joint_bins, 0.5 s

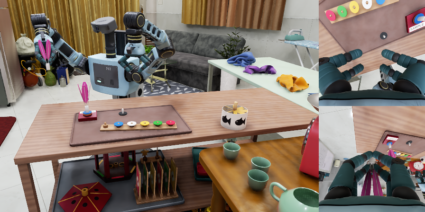R joints 140 16 -109 66 -41 69 83, 538 21 1082, 36 50 -79, -82 58 0, 0, tips 19 -5 130, 19 8 130, -19 10 132, -19 -11 132. L joints 166 49 -146 70 -54 115 -67, 410 427 1052, 0 -1 -100, 30 -96 1, 35, tips 19 25 110, 19 -25 110, -19 -25 110, -19 25 110. Torso joints 459. Base. Camera 1309 1039 1332, -81 -44 -37, -48 88 0

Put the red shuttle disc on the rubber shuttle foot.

128 128 128 128 128 128 128 0 128 128 128 128 128 128 128 128 128 128 128 128 75 157 166 76 72 124 98 79 128 128 128 128 128 128 128 128 128 128 128 128 128 128 128 128
